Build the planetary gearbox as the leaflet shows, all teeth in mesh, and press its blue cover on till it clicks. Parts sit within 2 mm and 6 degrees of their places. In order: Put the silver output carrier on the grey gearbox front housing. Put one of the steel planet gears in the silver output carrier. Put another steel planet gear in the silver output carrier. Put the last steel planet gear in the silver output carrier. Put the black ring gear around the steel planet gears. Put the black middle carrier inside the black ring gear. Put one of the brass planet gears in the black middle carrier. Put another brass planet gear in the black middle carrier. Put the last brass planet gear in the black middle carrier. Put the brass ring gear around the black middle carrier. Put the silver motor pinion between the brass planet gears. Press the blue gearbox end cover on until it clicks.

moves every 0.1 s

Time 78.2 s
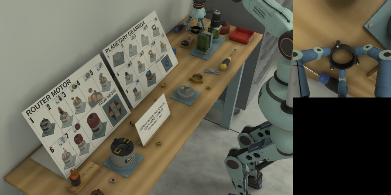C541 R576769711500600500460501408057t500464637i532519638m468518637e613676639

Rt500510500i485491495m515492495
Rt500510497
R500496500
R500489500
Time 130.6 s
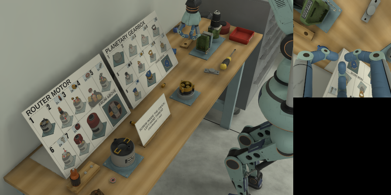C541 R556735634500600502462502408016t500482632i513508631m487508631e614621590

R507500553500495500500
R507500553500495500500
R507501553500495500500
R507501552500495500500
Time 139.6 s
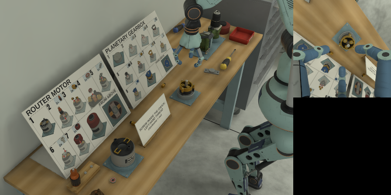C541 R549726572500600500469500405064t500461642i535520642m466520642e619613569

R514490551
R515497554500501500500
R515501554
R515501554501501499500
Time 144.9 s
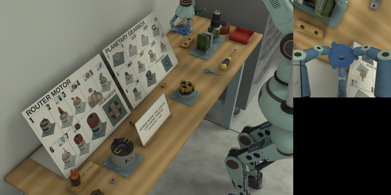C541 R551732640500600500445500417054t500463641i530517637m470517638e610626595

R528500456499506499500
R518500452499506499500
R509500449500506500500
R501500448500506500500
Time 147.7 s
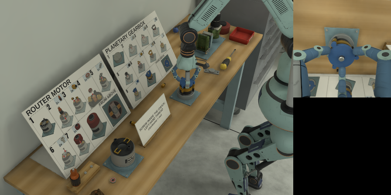C541 R546752563503600497413501450054t500463641i530517638m471517638e601624568

R500507500
hold
hold
hold
Rt500512495i488493496m511493496
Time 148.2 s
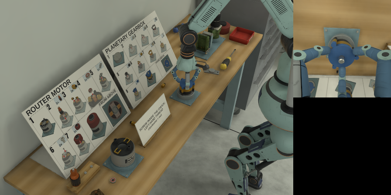C541 R546753563503600497413501450054t500463641i530517638m471517638e600625568

R500501500t500520491i479488490m520489490
R500504500t500523489i475485487m524486487
R500506500
R500508500
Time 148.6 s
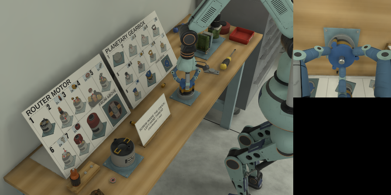C541 R546754563503600497413501450052t500465640i530516637m472517637e600625568

R500511500
Rm523486489
Rt500521492i474486487m523486488
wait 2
R500507500t500512496i486493495m513493495
R500506500t500501500i499500501m501500501
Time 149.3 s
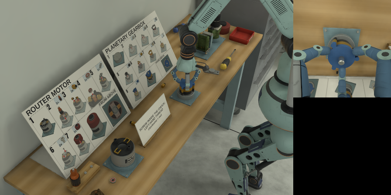C541 R546755563503600497413501450053t500464639i530516637m471517636e599626568

R500505500t500498502i501501503m499501503
R500503500t500496504i503501506m497502506
R500501500t500496506i504503508m495503508
R500497500t500497504i504503507m494503507
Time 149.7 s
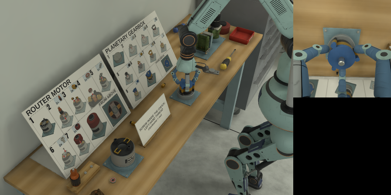C541 R546755563503600497413501450063t500459644i535519644m467520643e599626568

R500496500t500499501i502502502m496502503
R500496500
R500493500t500499499i500501498
R500487500
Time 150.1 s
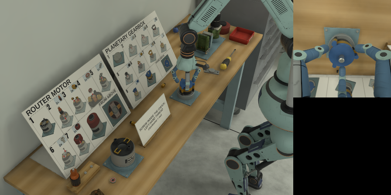C541 R546752563503600497413501450067t500458644i536520644m464521645e600625568

R500477500
R501469499
R504466498
R507465496
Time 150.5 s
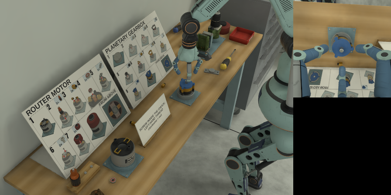C541 R547739562502600497413500450068t500458644i536521644m464521645e608619567

R510468493
R512471492
R511478493
R507486496
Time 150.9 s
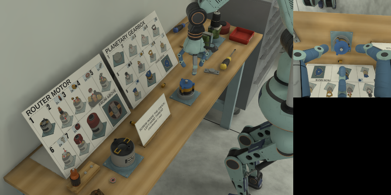C541 R552727559502600497413500450068t500458644i536521644m464521645e619613566

R503493498
hold
hold
hold
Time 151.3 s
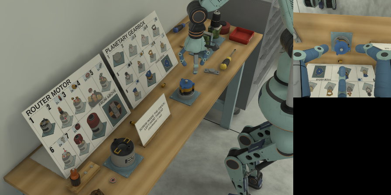C541 R552726559503600497413501450068t500458644i536521644m464521645e620613566

hold
hold
hold
hold
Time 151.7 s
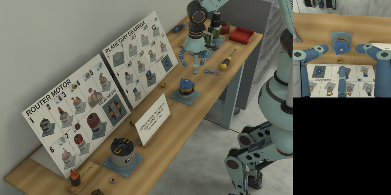C541 R552726559503600497413501450068t500458644i536521644m464521645e620613566

done
